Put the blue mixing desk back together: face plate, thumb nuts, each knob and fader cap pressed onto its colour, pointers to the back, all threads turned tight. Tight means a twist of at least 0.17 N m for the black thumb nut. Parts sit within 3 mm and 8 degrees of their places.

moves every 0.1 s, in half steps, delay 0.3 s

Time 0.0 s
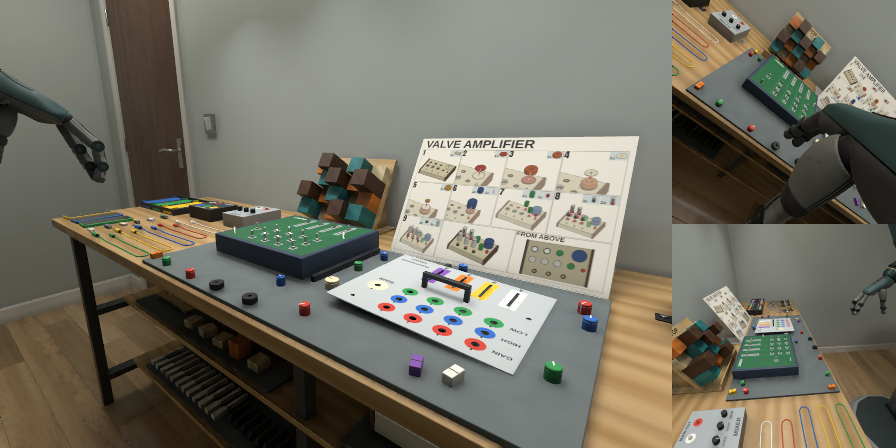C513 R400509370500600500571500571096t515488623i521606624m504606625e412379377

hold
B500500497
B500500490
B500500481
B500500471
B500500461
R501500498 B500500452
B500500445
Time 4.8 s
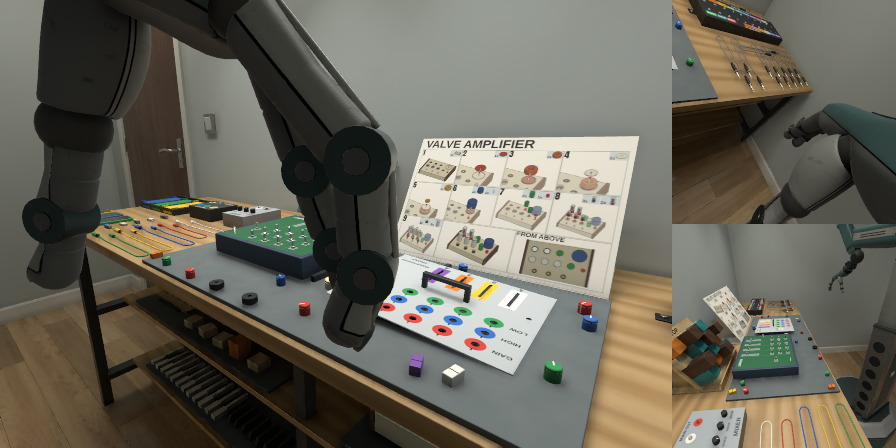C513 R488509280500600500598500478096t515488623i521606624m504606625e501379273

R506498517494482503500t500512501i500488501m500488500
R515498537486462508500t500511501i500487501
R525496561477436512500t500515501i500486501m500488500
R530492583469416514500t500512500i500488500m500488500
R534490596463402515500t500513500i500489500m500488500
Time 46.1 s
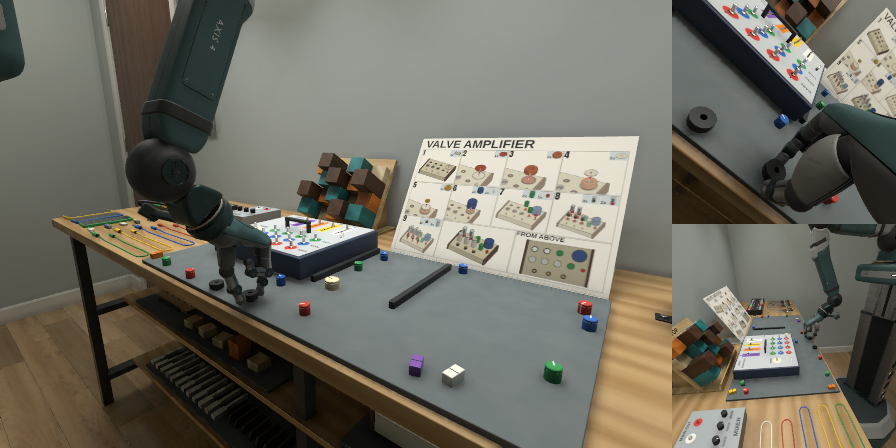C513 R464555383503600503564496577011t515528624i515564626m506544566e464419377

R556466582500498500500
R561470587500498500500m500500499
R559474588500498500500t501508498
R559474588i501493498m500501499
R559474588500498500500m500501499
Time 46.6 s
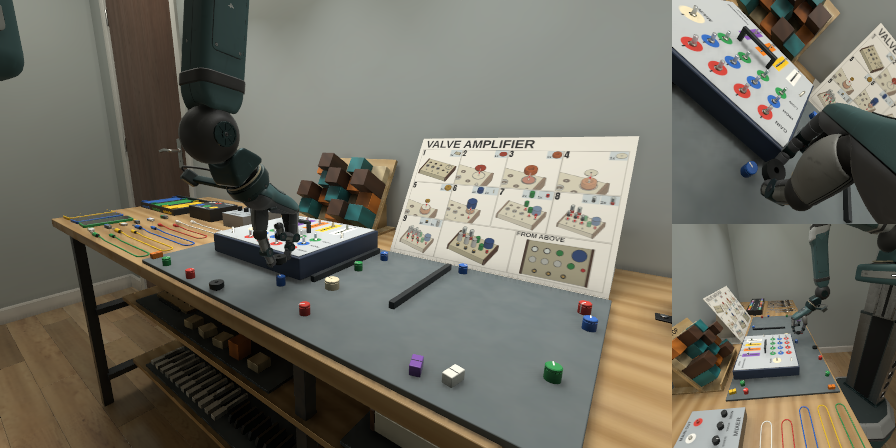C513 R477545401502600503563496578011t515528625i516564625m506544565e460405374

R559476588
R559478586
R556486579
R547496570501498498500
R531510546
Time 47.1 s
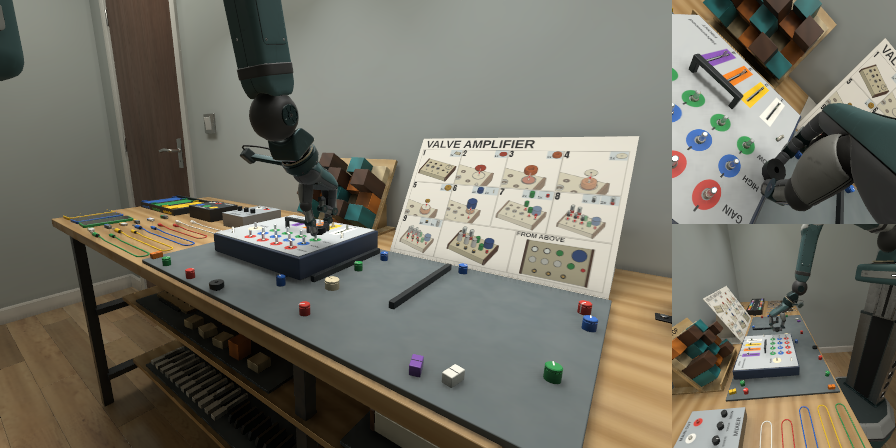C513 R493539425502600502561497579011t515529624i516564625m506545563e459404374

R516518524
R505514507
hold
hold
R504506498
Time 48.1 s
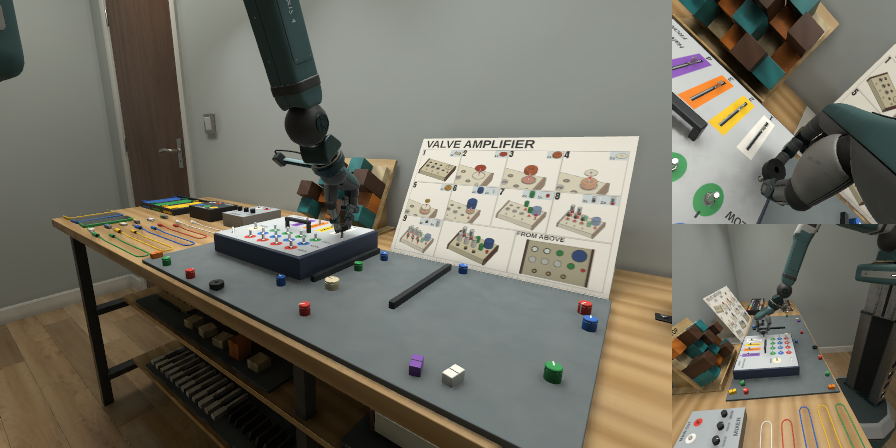C513 R502542435502600503561497579011t515529624i516564625m506545563e461412377

R499518497
Rt500504499i500496499
Rt500502500i500498500
Rt499499502i499502502m500498511
Rt499499502i499501502
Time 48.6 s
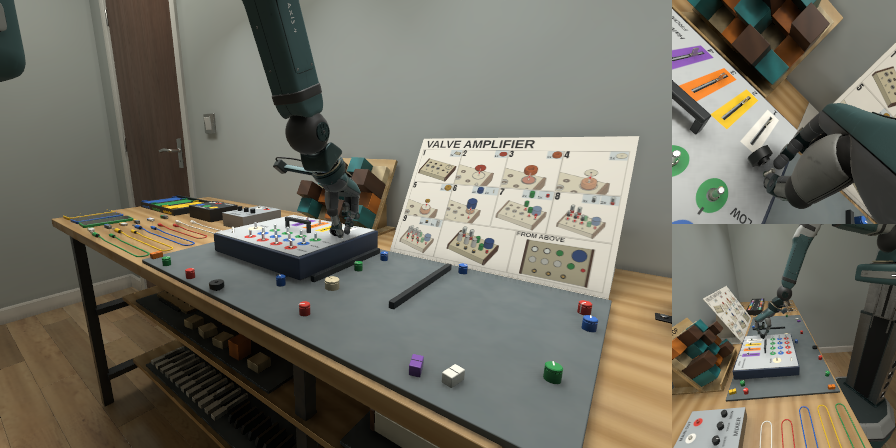C513 R502545435502600503561496579001t516535623i516558624m506545563e462415377

Rt499501501i500499501
Rt500505500i501496500
Rt500506500i501495500
Rt500505500i500495500
Rt500495500i499502500
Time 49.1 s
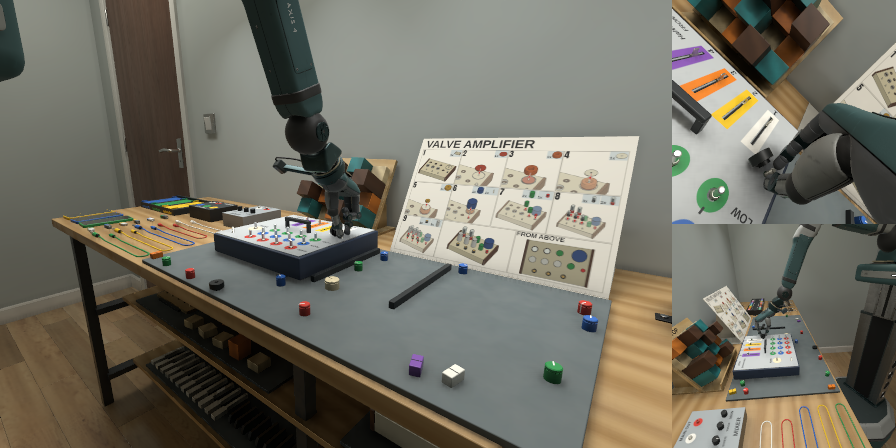C513 R502545435502600503561496579000t515535624i516558625m507543574e462415377

Rt500482499i498517499
Rt501480498i499520498
Rt500487499i499514499
R500500500t500497500i500505500
Ri500499501
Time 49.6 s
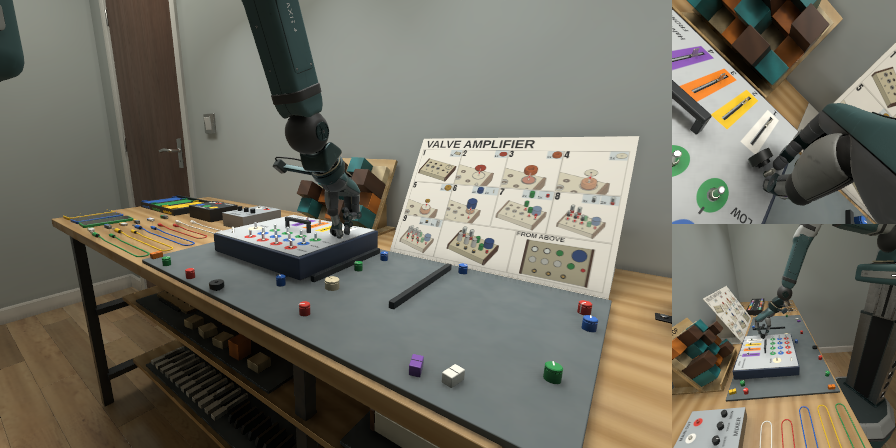C513 R502545435502600503561496579015t515525624i515567625m507543574e462415377

R500498500
R500486500
R499470502t500501500
R495460504504506505500
R490462508508512510500
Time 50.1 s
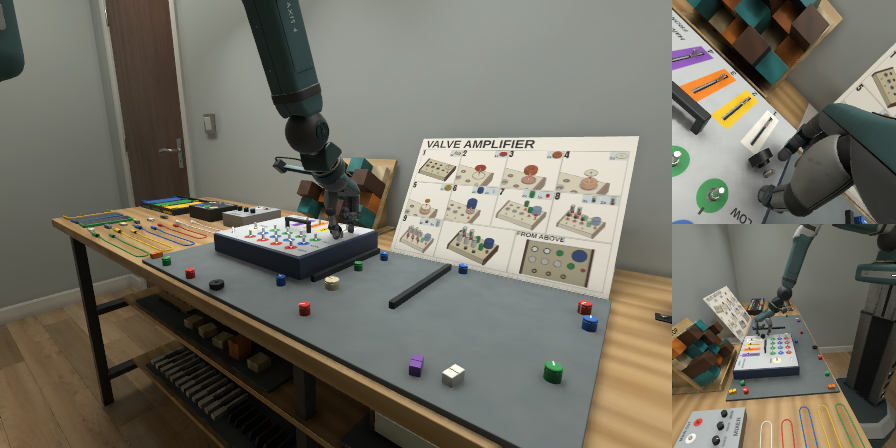C513 R502545435502600503561496579020t515522624i515571625m507543574e462415377

R487468513511518513500
R484474516514522515500
R488492512512516512500
R494508506506508506500
R498512503
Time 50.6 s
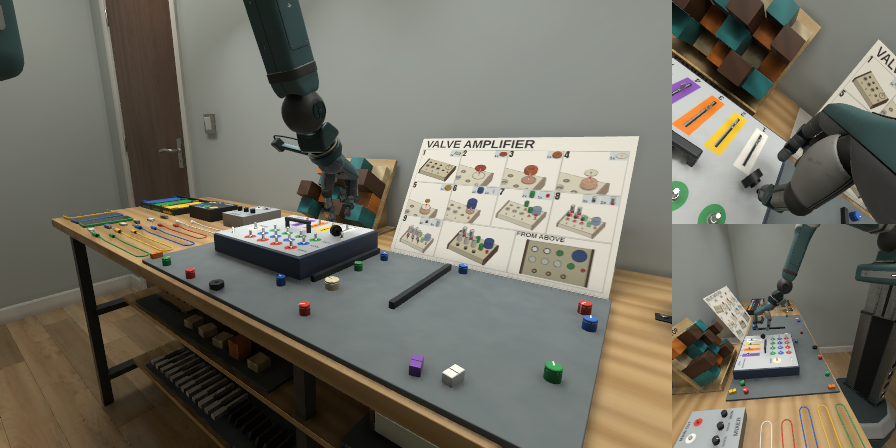C513 R499536437496599509570496572020t515523624i515571625m507543574e459407376

hold
hold
hold
R499510497506510506500
R499522495513518510500
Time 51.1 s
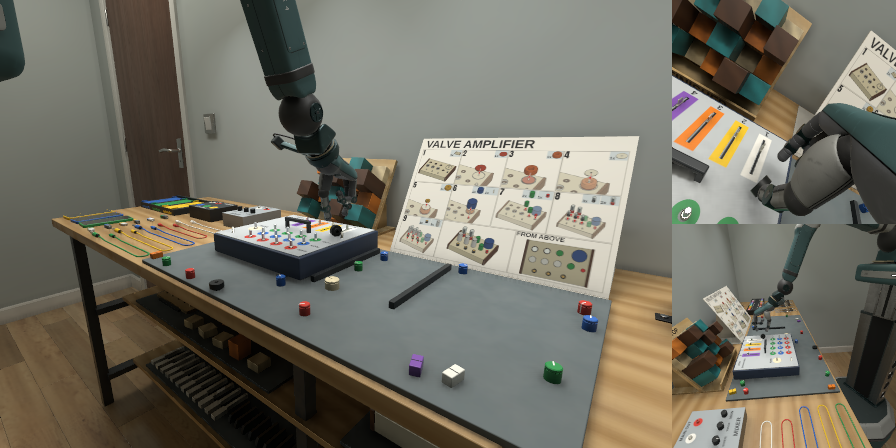C513 R498536439493599514574496567020t515523624i515571625m507543574e459408377

R501528494513520510500
R501530494511516509500
R499530497
R500526500502502501500
R501516498
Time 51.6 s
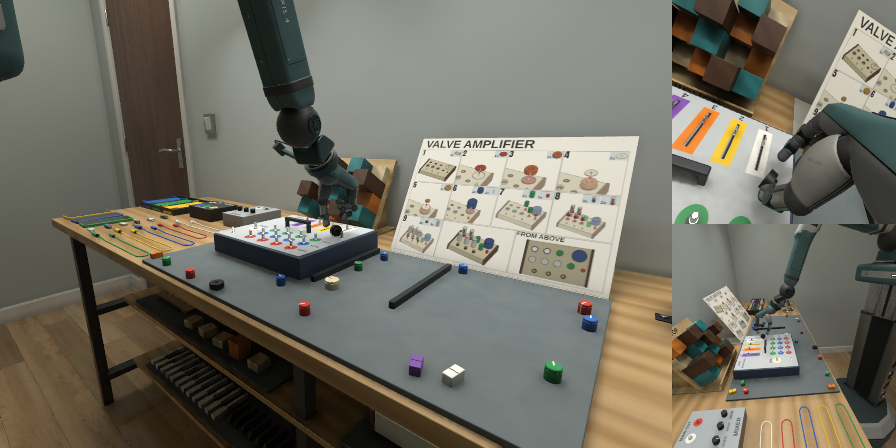C513 R498542438488597523582496557020t515523624i515571625m507543574e460413378

hold
hold
hold
R502500501507508504500t500505500i500495500
R502500501512514507500
R500500500509510505500i500495500
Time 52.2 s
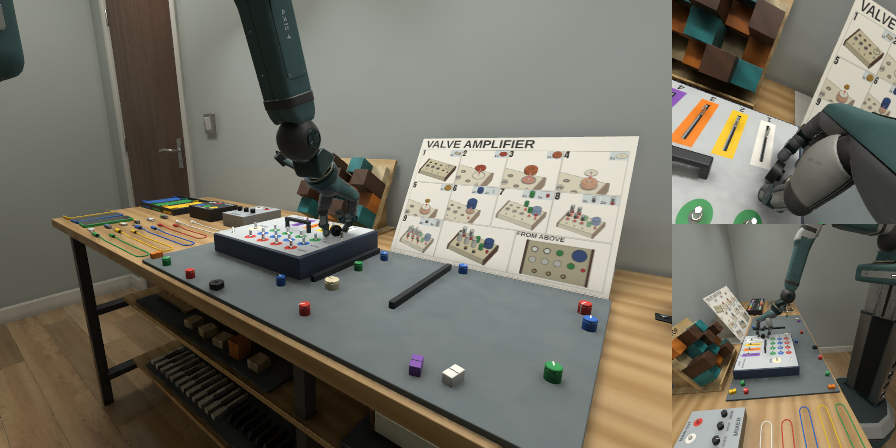C513 R498545438488596524583496556020t515523624i515571625m507543574e461416378

Rt500504500i500495500
R500500500t500504500i500495500
Rt500504500i500495500
Rt500502499i500497499
Rt500506498i501494498m500500497
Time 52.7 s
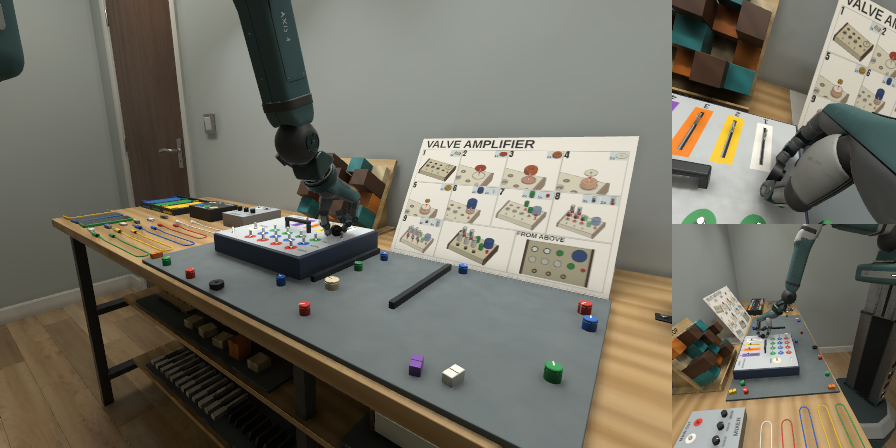C513 R498545438487594530587496550012t515527624i515566625m507543574e461416378

hold
Rt500508498i501493498m500500497
Rm500500497
R500496500m500500497
R500480500t501507499m500500497
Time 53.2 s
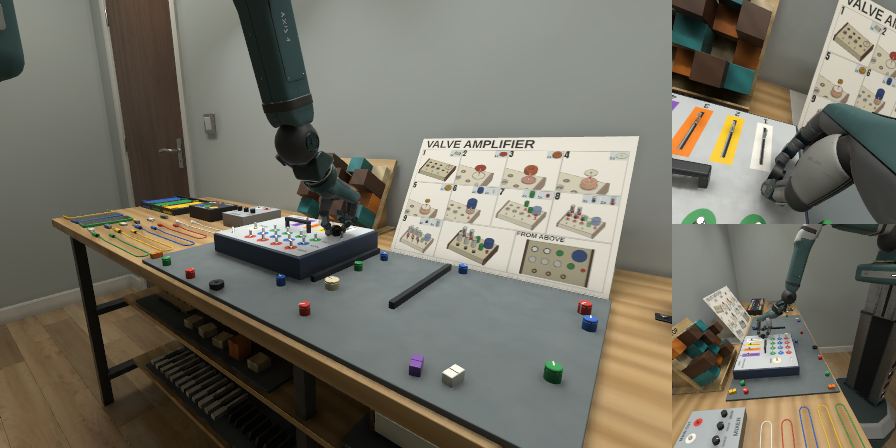C513 R498545438487594530587496550010t515529624i515564625m507543572e461416378

R502466497502502501500
R509468484508510502500m500500497
R519482472519520504500
R535504453532534505500
R545522436544544507500m500501498
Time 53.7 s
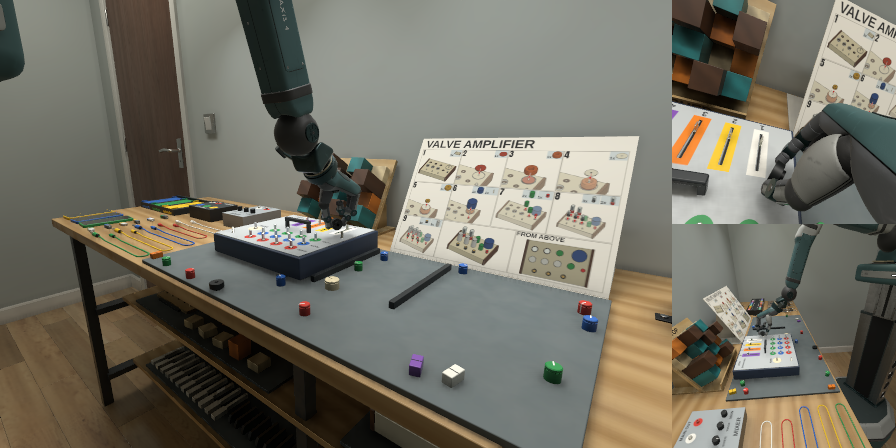C513 R498540438487594532587496548010t515529624i515564625m507543568e461413378

R547536428551546509500
R550544427552546507500
R549548429554542506500
R546548430554538504500
R542546436549532503500
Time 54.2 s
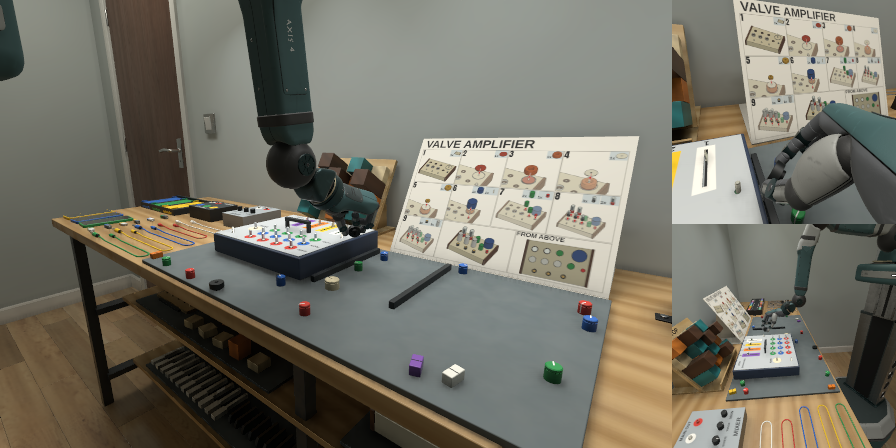C513 R509544424499576565599491512010t515529624i515564625m507544565e469420373

R535542449540524503500
R521536468524514503500
R509528484509506501500
R506520494503502499500
R502516497
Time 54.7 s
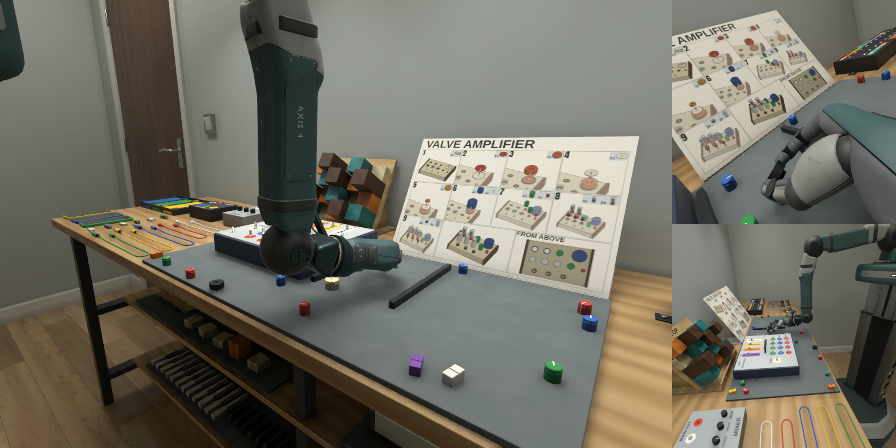C513 R520555410520542589598497479010t515529624i515564625m507544565e478449365

hold
hold
R500500500
hold
Rt501506499i501495499
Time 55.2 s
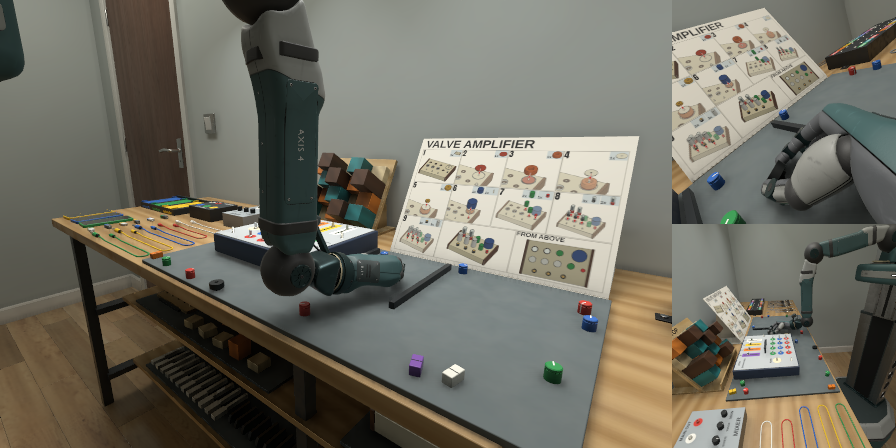C513 R521558409521540589598497478010t515529624i515564625m507544565e478453365

Rt500502500i500498500
Rt500499500i500501500
Rt500497500i500503500
Rt500495500i500505500
Rt500495500i500506500m500498503
Rt500497500i500504500m500500506
hold
Rm499500506
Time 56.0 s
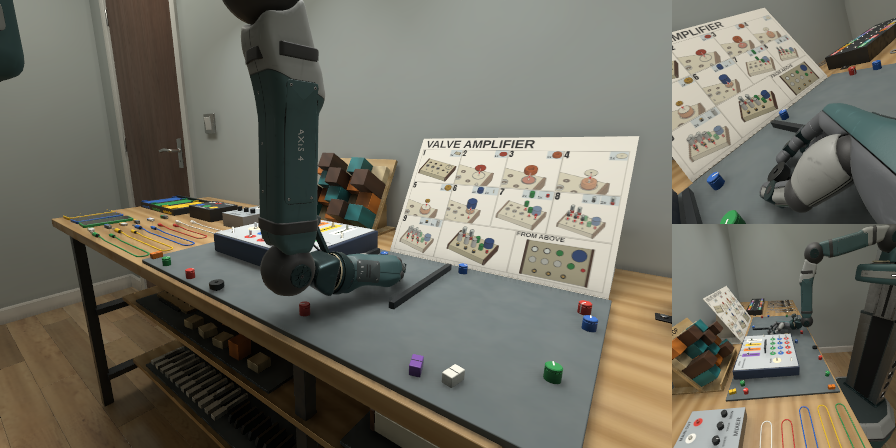C513 R521558409521540589598497478016t515525625i515568626m507544565e478453365

Rm499500504
R500498500
R500484500m500500502
R500472500
R502470501489498498500
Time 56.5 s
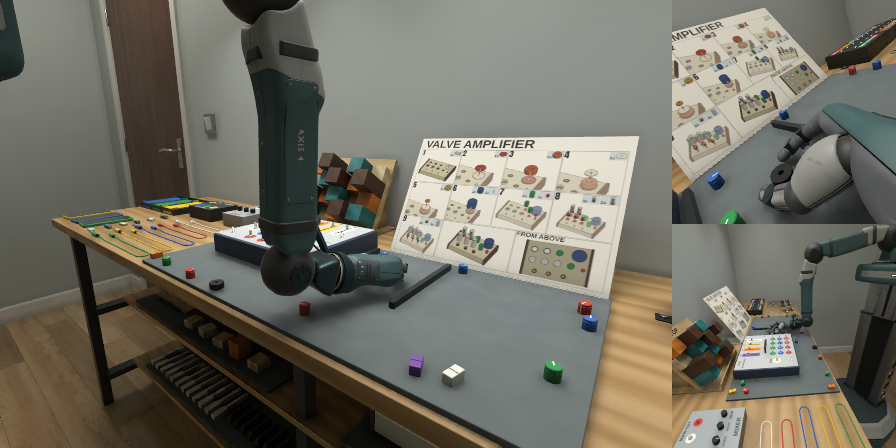C513 R521558409521540589598497478019t515523625i515571626m506543573e478453365

R502476501477492496500
R501476503457484491500
R500474504438474487500
R501474505427466485500
R501476505425460486500
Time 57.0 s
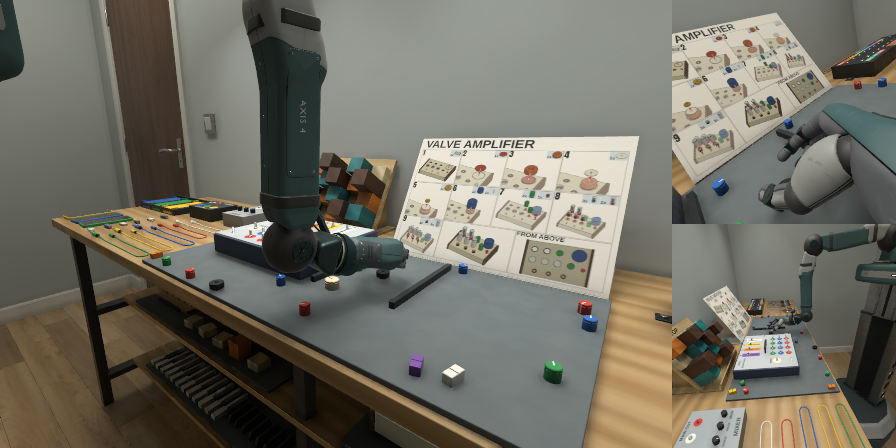C513 R521553409519551584598493483019t515523625i515571626m506543574e479444365

R500478507426454487500
R499480509430448489500
R499486509433446491500
R500492507441448493500
R500502504458460496500
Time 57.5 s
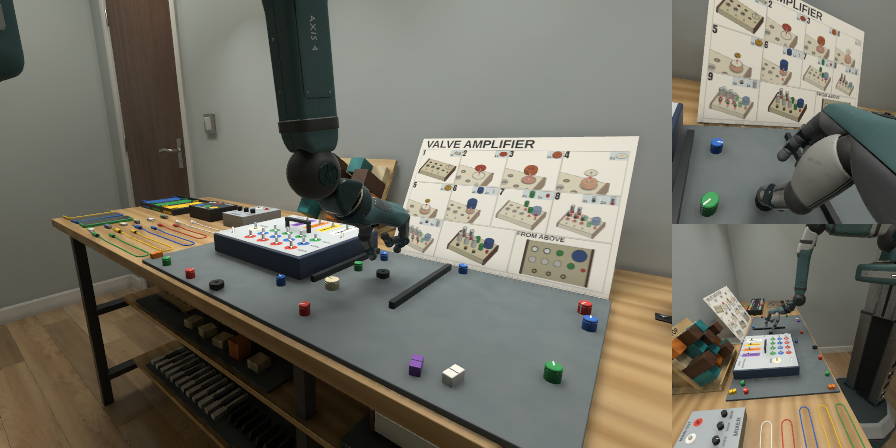C513 R521548408505594534593483534019t515523625i515571626m506543574e476418365

R498510503478476498500
R499508502491490499500
hold
hold
Ri500499500
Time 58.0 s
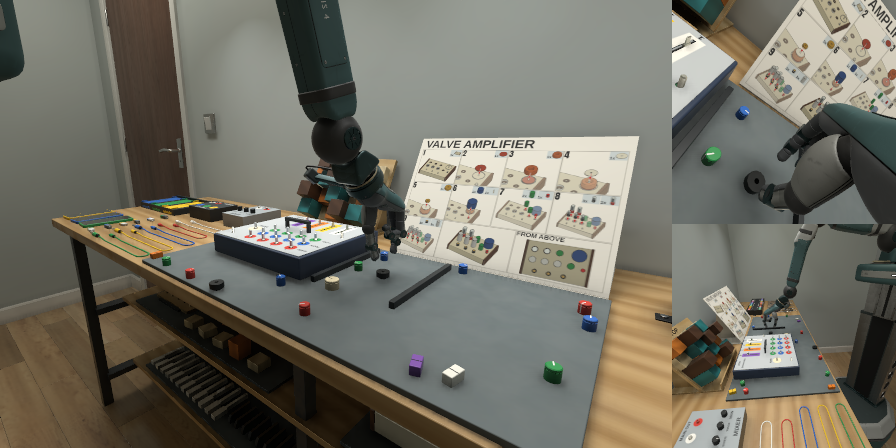C513 R520548408503600503577496564019t515523625i515571626m506543574e474415365

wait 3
R500504500
R497524501
R497542501
R499546502
R499540502
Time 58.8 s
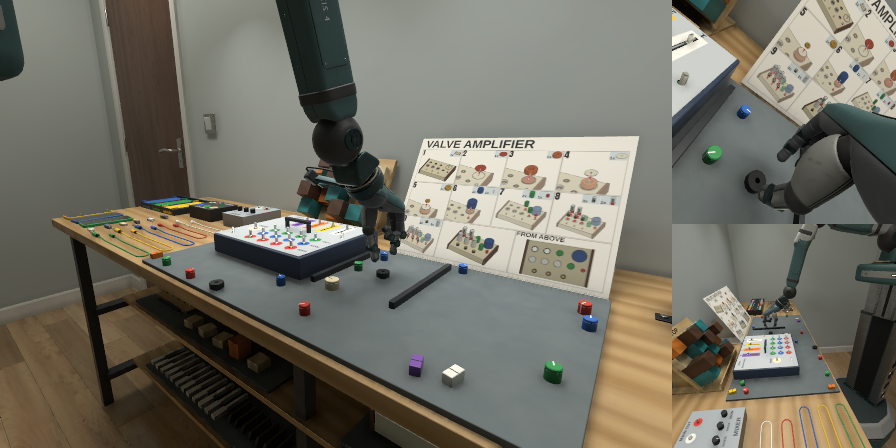C513 R520550408503600502577496564019t515523625i515570626m506543574e475417366

R500524500
hold
Rt501501500
Rt500501500
Rt500506500i500494500
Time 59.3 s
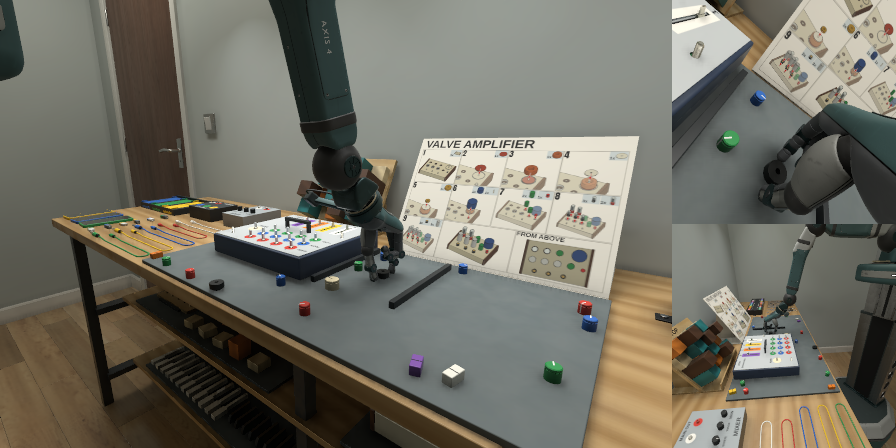C513 R520558408503600502577496564019t515523625i515570626m506543574e476424367

hold
Rt500506500i500494500
Rt500507500i500494500
Rt500508499i500494500
Rt500509499i500494500
R502504501t500507498i500497499
Rt501510498i501494498m500500499
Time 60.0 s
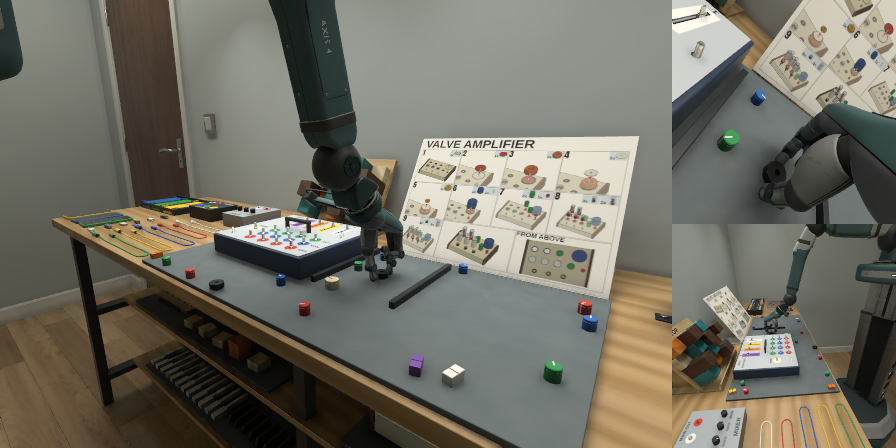C513 R520558408503600502577497564014t515524625i515564626m506543574e476424367

Rt501513497i501491497m500500497
hold
Rm500500497
Rm500500497
Rm500500497
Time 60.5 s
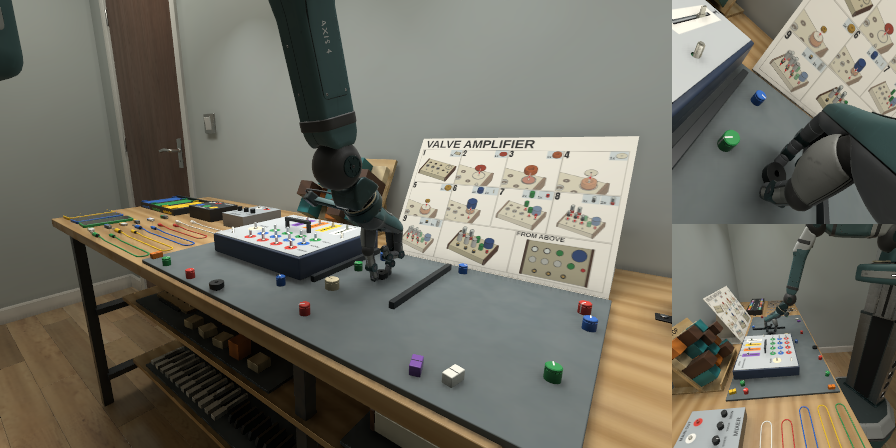C513 R520558408503600502577497564011t515526625i515561626m506544573e476424367

hold
Rm500500497
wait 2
Rm500500497
R502500501
R500484504
R494462510500498500500m500501498
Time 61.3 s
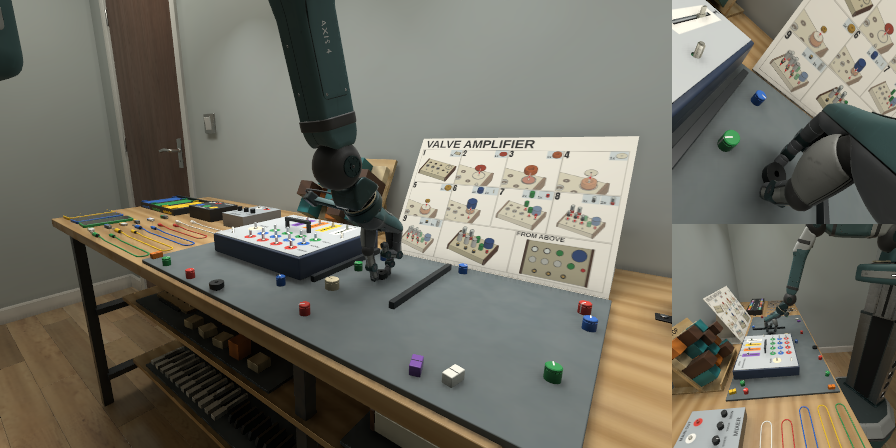C513 R520558408502600502577497564011t515526625i515561626m506544567e476424367

R477444531500492500500
R460438556500486500500
R447442575500482500500
R440448583500480500500
R441460581500482500500
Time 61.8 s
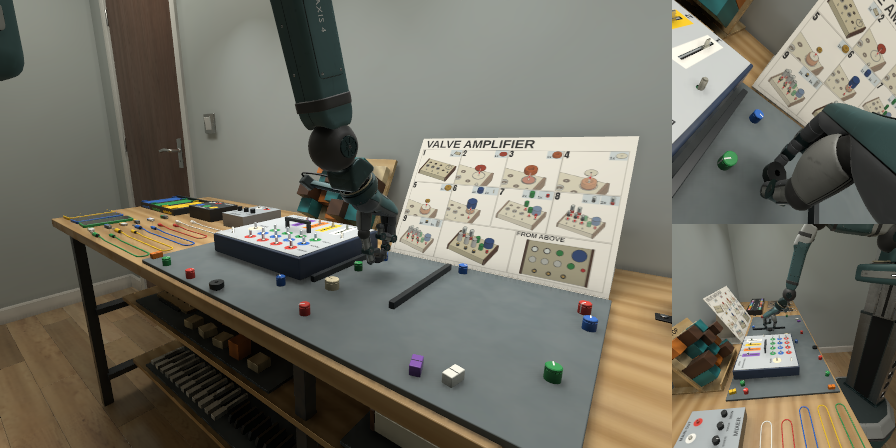C513 R517549413503600503574496567011t514527625i515561626m506545563e473417368

R446474573500484500500
R462496552500488500500
R478512529
R490514513
hold
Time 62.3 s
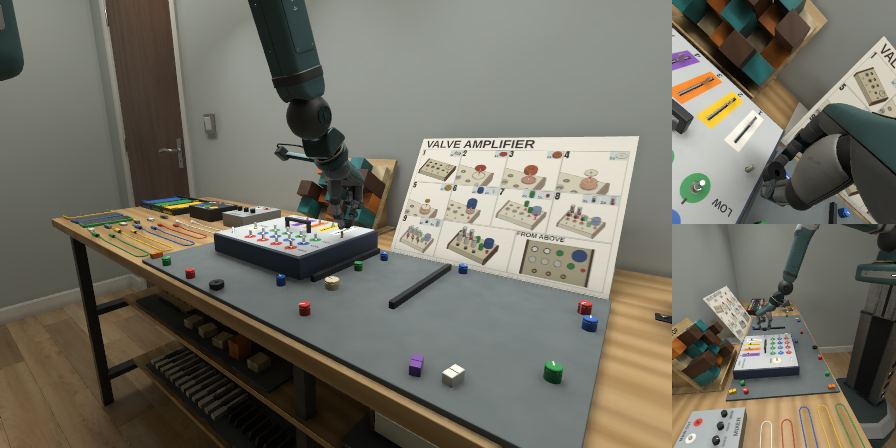C513 R503539433503600503562496578011t515527625i515561626m506545563e462409375

R497500501500500500500
hold
hold
hold
R502502501
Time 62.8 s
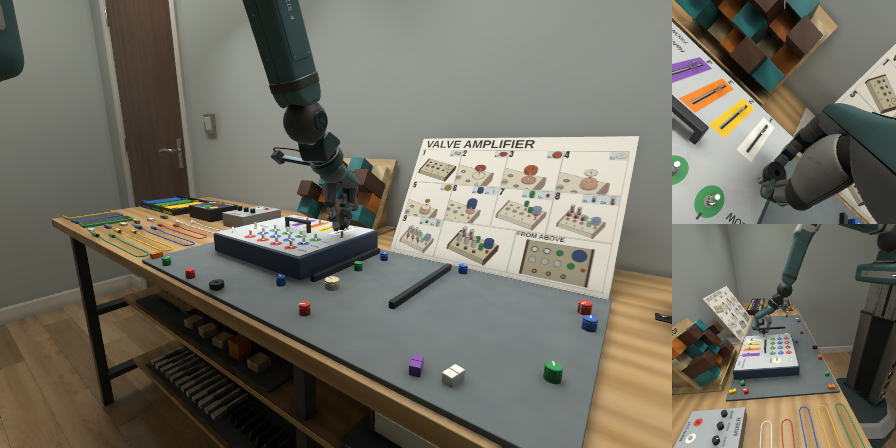C513 R501541435502600503561496579011t514527625i515561626m506545563e460411377

R503506502
R503510502
R502512501
R500514500
R500514500
R500514500
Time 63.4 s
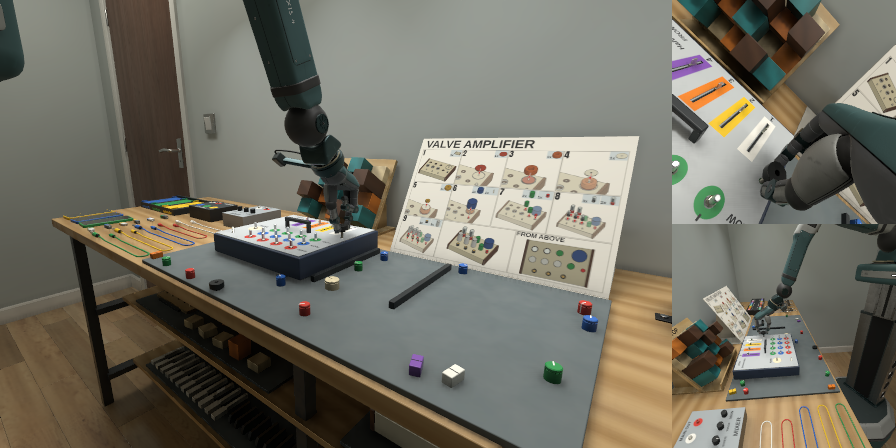C513 R501543436502600503561496579011t514527625i515561626m506545563e461413377

hold
hold
hold
Rt502509498i501493498
Rt500503499i500498499
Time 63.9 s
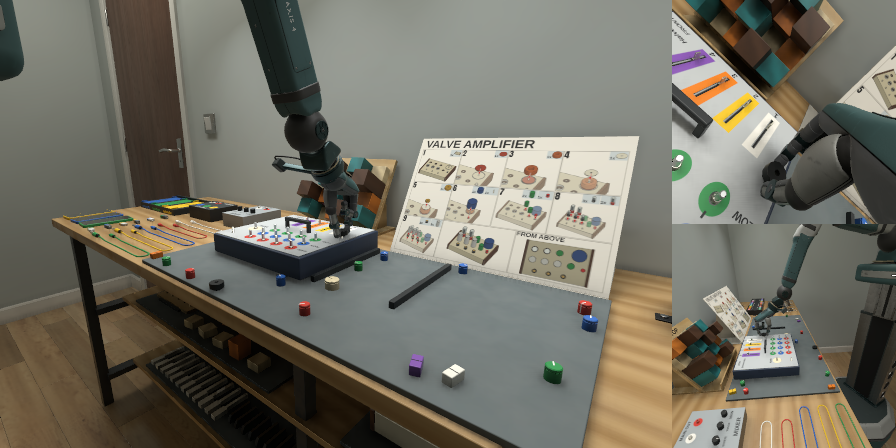C513 R501545436502600503561496579011t514527625i515561626m506545563e461415378

Rt500499500i500501500
Rt500497500i500503500
Rt500495500i500505500
Rt501495499i500509499m500498503
Rt501498500i500506500m500498505
Rt501501500m500499509
Rt500503500m500500506
R500496500i500499500m500501506
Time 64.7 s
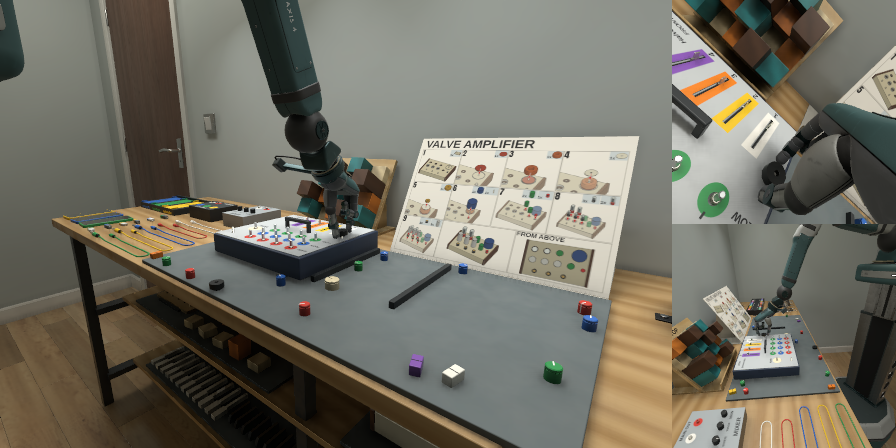C513 R501545436502600503561496579020t515521625i515568625m506544565e461414378

R500490500m500500502
R500486500m500500502
R500484500
R500488500
R500492500
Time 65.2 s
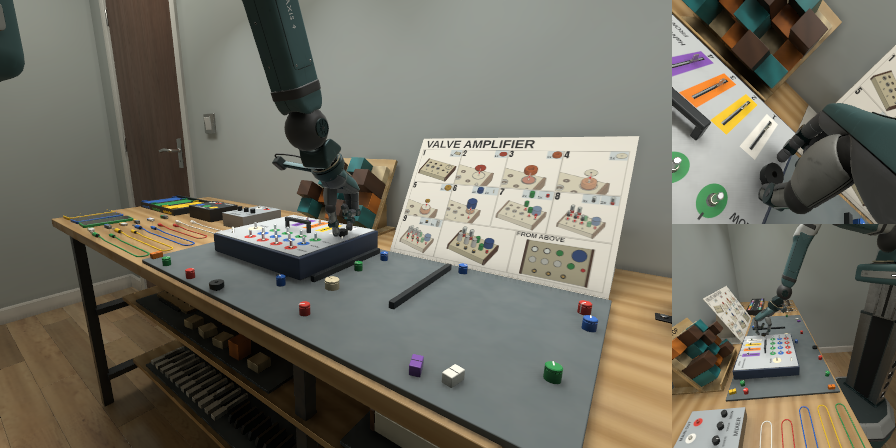C513 R501543436502600503561496579018t515524625i515570626m507543573e461413377

hold
hold
hold
R495486497
R486474492
R466476475500498500500
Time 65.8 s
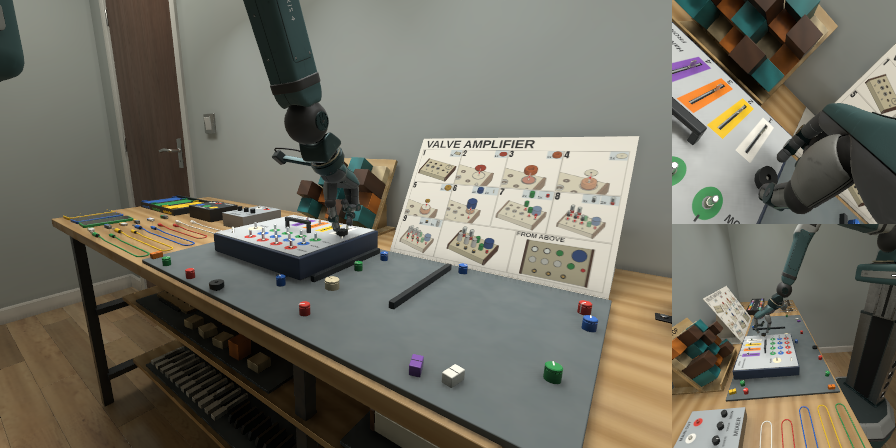C513 R501541436502600503561496579018t515524625i515570626m507543574e461411377

R444484460500496500500
R426496448500494500500
R416506441500492500500
R411512438500492500500
R411512438499492502500
